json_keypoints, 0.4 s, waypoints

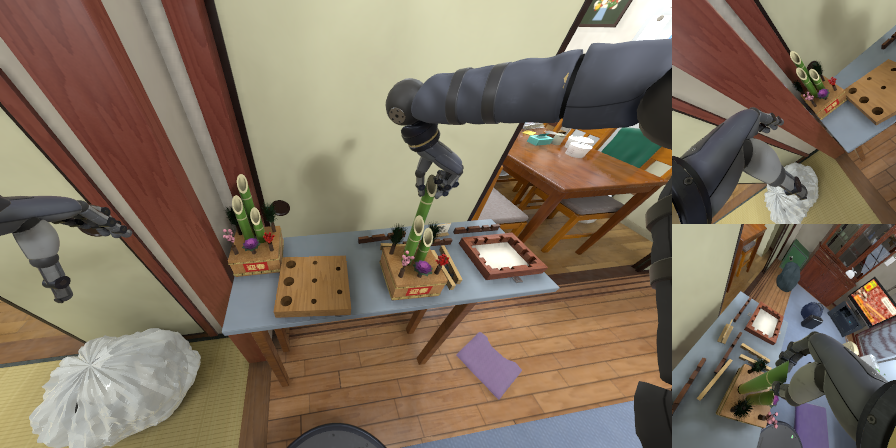R 584 -241 300, 0 0 -100, -4 -100 0, 20, tips 15 28 124, 24 63 125, 6 63 125, -11 43 56, -22 42 51. L 377 360 331, 0 0 -100, -100 0 0, 96, tips 15 12 123, 21 -106 124, 4 -106 125, -13 -107 122, -28 -104 102. Camera 143 11 600, 74 -4 -67, -5 -100 1
{"right": {"points": [584.0, -241.3, 420.4, 584.7, -221.0, 300.5, 583.2, -260.9, 300.4], "thumb": [14.6, 28.0, 124.2], "index": [23.8, 63.0, 125.2], "middle": [6.0, 62.8, 124.8], "ring": [-10.5, 43.1, 55.6], "little": [-22.1, 41.7, 50.9]}, "left": {"points": [377.2, 359.4, 451.4, 319.0, 359.6, 331.5, 435.0, 359.5, 331.3], "thumb": [15.1, 12.0, 123.1], "index": [21.1, -105.7, 124.2], "middle": [4.0, -106.2, 125.3], "ring": [-12.5, -106.9, 121.5], "little": [-28.1, -104.4, 102.2]}}

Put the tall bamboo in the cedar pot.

{"right": {"points": [584.2, -241.8, 409.6, 584.7, -229.0, 289.6, 583.8, -253.9, 289.5], "thumb": [16.1, 46.0, 119.2], "index": [22.8, 53.4, 122.3], "middle": [5.5, 54.3, 121.2], "ring": [-10.8, 43.5, 55.4], "little": [-21.6, 41.6, 50.9]}, "left": {"points": [377.2, 359.6, 451.3, 319.0, 359.8, 331.4, 435.0, 359.7, 331.2]}}
